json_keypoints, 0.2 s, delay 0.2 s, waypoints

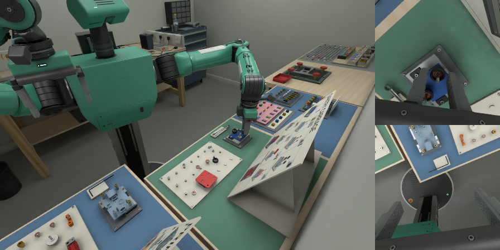R 363 -177 341, 0 0 -100, 0 -100 0, 110. L 446 427 53, 0 0 -100, 82 -57 0, 30. Camera 891 -115 556, -71 40 -58, 52 85 -5
{"right": {"points": [363.5, -176.5, 461.1, 363.2, -111.7, 341.0, 363.1, -241.7, 341.2]}, "left": {"points": [445.8, 427.1, 173.4, 466.7, 412.6, 53.5, 425.8, 440.9, 53.3]}}

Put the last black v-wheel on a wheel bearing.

{"right": {"points": [363.0, -176.7, 461.2, 362.8, -111.8, 341.1, 362.7, -241.8, 341.3]}, "left": {"points": [453.0, 397.5, 201.6, 473.8, 382.1, 81.9, 433.4, 411.0, 81.4]}}
